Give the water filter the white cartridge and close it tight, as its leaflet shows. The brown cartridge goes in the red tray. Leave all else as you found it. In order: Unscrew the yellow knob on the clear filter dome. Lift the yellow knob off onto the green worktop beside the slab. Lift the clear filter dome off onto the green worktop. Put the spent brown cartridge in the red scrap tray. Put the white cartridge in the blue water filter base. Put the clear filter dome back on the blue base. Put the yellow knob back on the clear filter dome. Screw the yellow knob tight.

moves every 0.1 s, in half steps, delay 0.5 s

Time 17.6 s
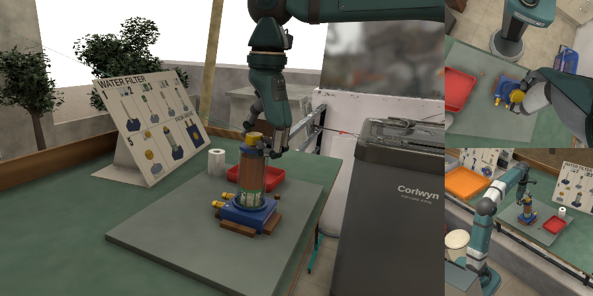C519 R518540382461580546551561439025t516529625i523568596m505570601e605487345

hold
hold
hold
R500500500500512500500
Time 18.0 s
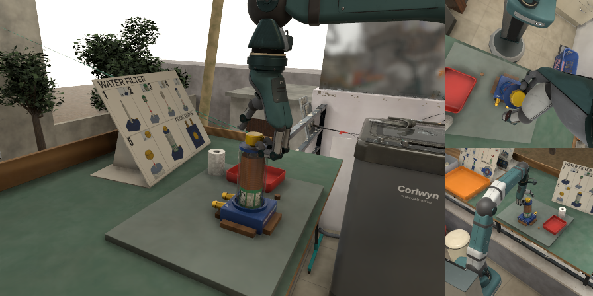C519 R518541383461580546552560439045t518509624i523568596m505570601e605487346

R501500498500528500500
R500500497500550500500
R497498495500574500500
R495500496500592500500
R493502499500602500500t500503500
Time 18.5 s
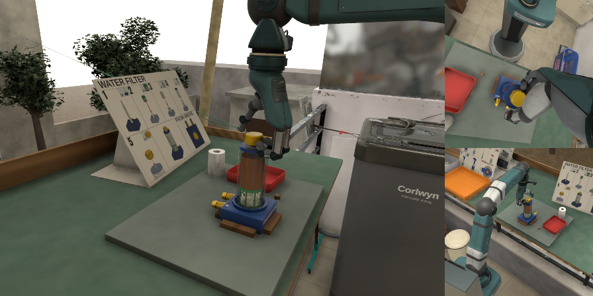C519 R518541383461580546552560439042t515512624i523568596m504570601e605487346

R492500501500606500500t500504500
R493500502500608500500
R495500503500610500500
R495500506500612500500
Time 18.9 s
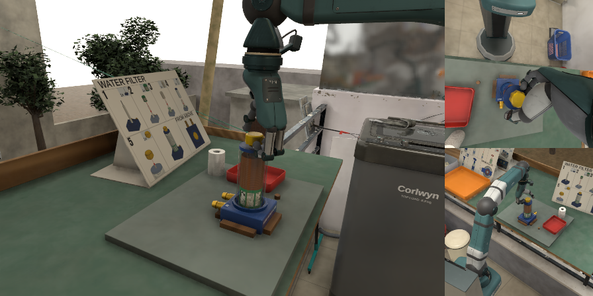C519 R519541382480580557526560425042t515512624i523568596m504571601e603488346

R497500507500612500500t500501500
R497500507502612501500
R498500506502612501500
R499500507500612500500
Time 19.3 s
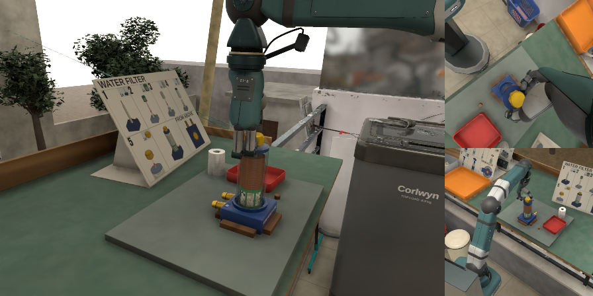C519 R519541382521580557473560425039t515515625i523568596m504571601e596493348

R502500507500612500500
R504500508500614500500
R505500507500612500500
R506500505502610501500
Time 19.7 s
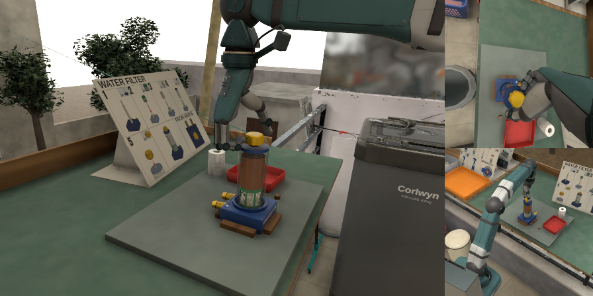C519 R519541382558580516423560478038t515517625i523568596m504571601e592496352

R506498502502610501500
R506498502500608500500
R507500501500606500500
R507500501500606500500
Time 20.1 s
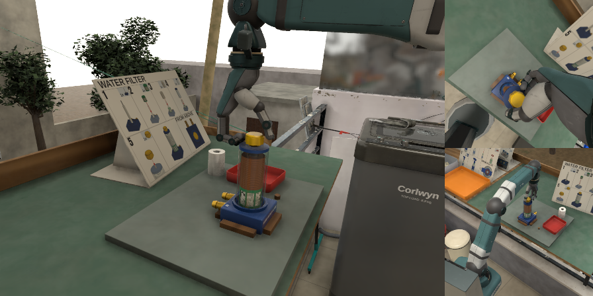C519 R519541382551580467433561543038t515517625i523568596m504571601e595495354

R507500498500606500500
R505500497500604500500
R505500497500600500500
R505500494500598500500
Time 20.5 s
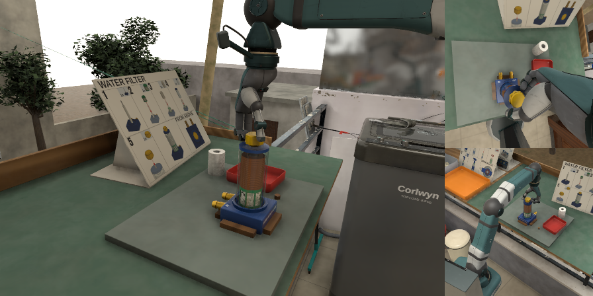C519 R519541382510580441487560579038t515517625i523568596m504571601e601490352

R504500495500594500500
R501500496500584500500
R498500496498562499500
R494500498498538499500
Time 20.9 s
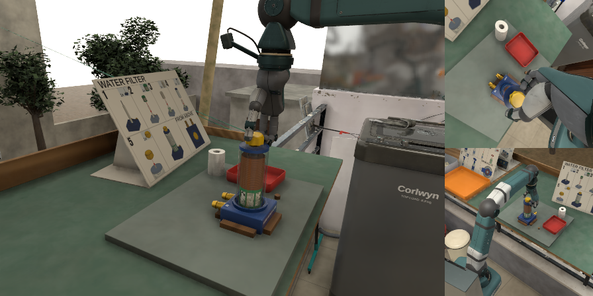C519 R518541382465580451546560565038t515517625i523568596m504571601e607487349

R496500499500518500500
hold
R500500500
hold
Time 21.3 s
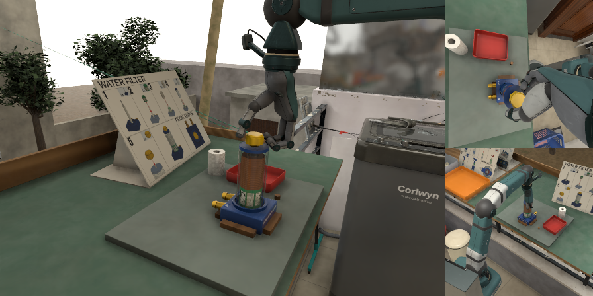C519 R518541382441580485577560520038t515517625i523568596m504571601e610485346

hold
hold
Rt499509500
Rt498512499
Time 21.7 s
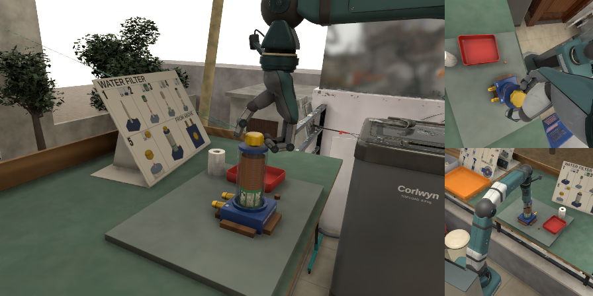C519 R518541382440580496579560506038t515517625i523568596m504571601e609485346

Rt499513499
Rt501512498
Rt501513498
Rt501513498
Rt501513497
Rt501513497
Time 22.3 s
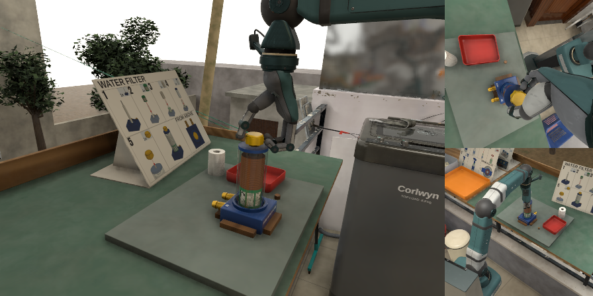C519 R518541382440580495580560506029t514525624i523568596m504571601e609485346

Ri500499500
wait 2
R500502500500486500500
R499502502500470500500
R499502504498446499500t502512497
R498502503498422499500
R498502503500406500500
R496502505500402500500t500512497
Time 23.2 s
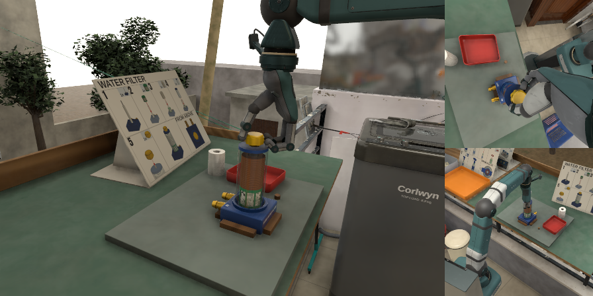C519 R517541382440580495579560506026t513529624i523569596m504572601e609485346

R495502503500400500500t499512497
R496502502500398500500t498512497
R496504502500396500500
R494502501500394500500
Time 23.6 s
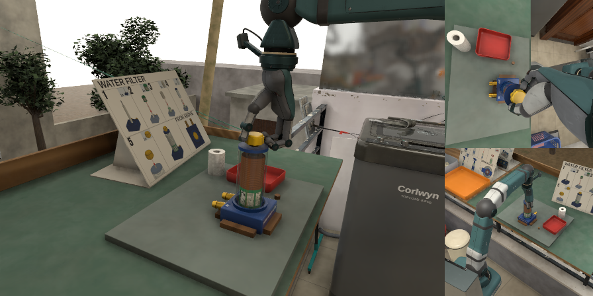C519 R517540381447580473572560536026t515530625i523569596m504572601e609486347

R496502499500394500500
R496504499500394500500
R497504498500392500500
R497502498500390500500
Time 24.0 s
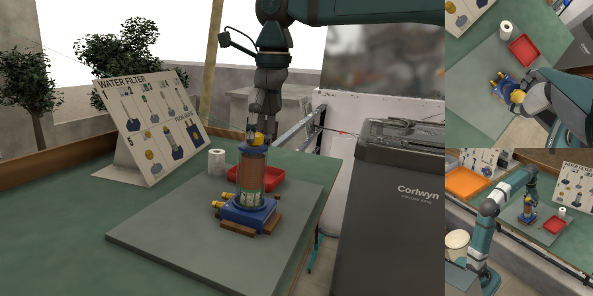C519 R518540381474580446536560571026t515530625i523569596m504572601e605488350

R497502498500390500500
R498502496500390500500
R500502497500388500500
R500502497500388500500
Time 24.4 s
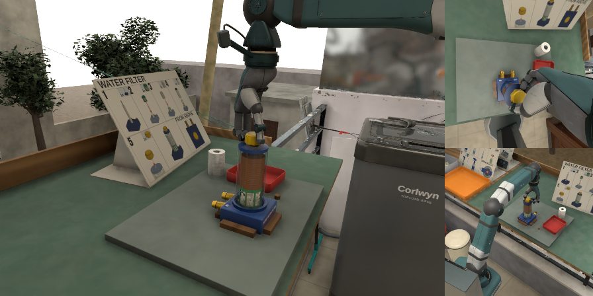C519 R519540380525580445468561573026t514530625i523569596m504572601e599491353

R501502496500388500500
R502502497500388500500
R502502497500388500500
R502502497500390500500
